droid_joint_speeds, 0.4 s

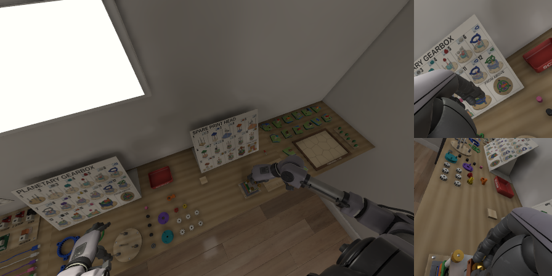R joints -32 53 119 71 -50 -47, 294 -359 131, -2 -1 -100, 52 85 -2, 8, tips 14 35 124, 21 58 125, 5 58 125, -11 40 60, -27 38 55. L joints -19 19 133 11 -76 14, 369 319 220, 0 0 -100, -100 0 0, 96, tips 15 12 123, 26 -105 124, 5 -106 125, -16 -106 122, -40 -102 103. Torso joints 711. Base. Head -28 58. Camera 221 -32 910, 47 -25 -85, -47 -88 0

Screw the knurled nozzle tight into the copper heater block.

[-0.22, -0.86, 0.19, -2.18, 0.05, 2.45, 1.00, 0.000, 0.004, -0.001, 0.000, -0.004, 0.001, 0.000, -0.002, 0.000, 0.000, 0.004, -0.007, 0.000, 0.003, -0.006, 0.00, 0.00, 0.00, 0.00, 0.00, 0.00, 0.00, 0.000, 0.000, 0.000, 0.000, 0.000, 0.000, 0.000, 0.000, 0.000, 0.000, 0.000, 0.000, 0.000, 0.000, 0.000, 0.000, 0.000, 0.000, 0.000, 0.00, 0.00]
